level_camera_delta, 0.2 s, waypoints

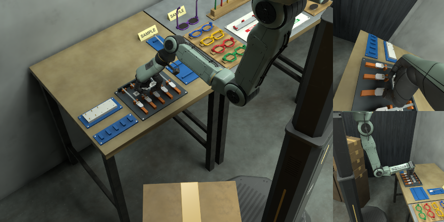R -135 1292 1243, 0 100 0, -99 0 -15, 2, tips 22 41 128, 24 72 130, 8 53 89, -13 49 79. Base. Camera 1324, -3 75 66, 100 5 0

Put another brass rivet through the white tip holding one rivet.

R456500489500500500499t500500500i500500500m500500499r499500500
